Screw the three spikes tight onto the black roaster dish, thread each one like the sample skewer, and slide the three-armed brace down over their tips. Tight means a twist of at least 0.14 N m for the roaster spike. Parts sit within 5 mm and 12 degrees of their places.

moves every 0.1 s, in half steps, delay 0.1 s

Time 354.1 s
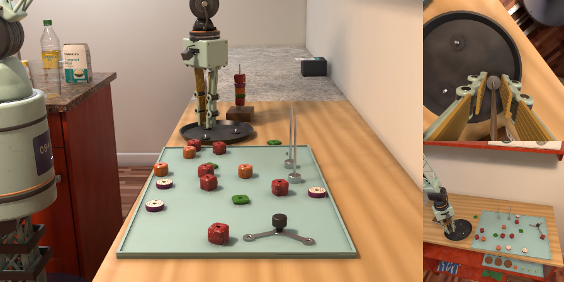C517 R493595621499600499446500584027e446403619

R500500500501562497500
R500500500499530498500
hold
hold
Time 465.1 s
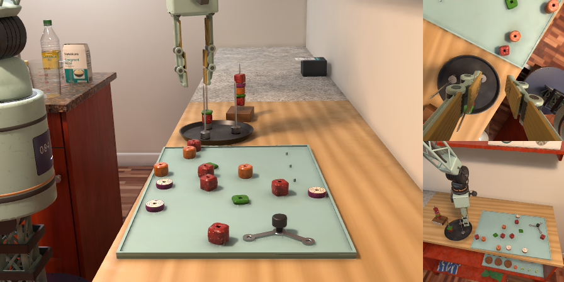C517 R487557580501600502404501471049e412382599

R486576423494484501500
R490584430494486501500
R488586436496486500500
R489582438496486500500
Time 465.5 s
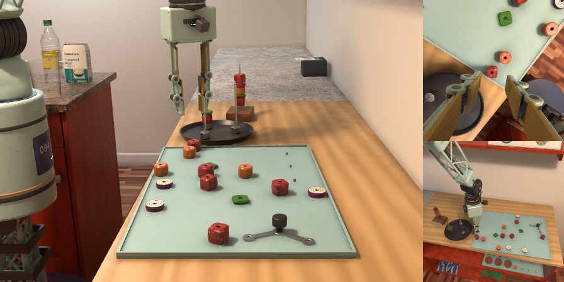C517 R484573564499600502408500461049e422389587

R489566449495490498500
R493548465496494497500
R496524480497496499500
R498510492
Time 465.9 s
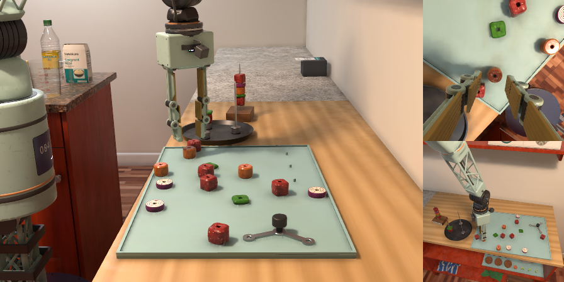C517 R483585555500600502411501454049e430397577

hold
hold
R500520500
R500540500
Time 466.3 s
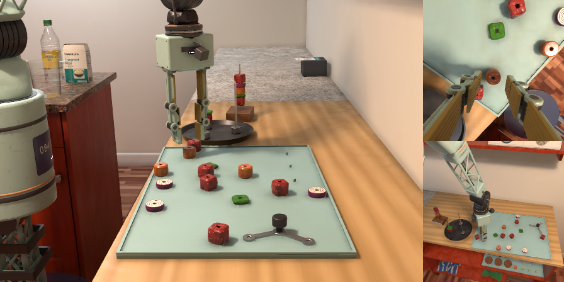C517 R483586554500600500411500454049e431397577

R500550500
R500542500
R498524501
R500510500
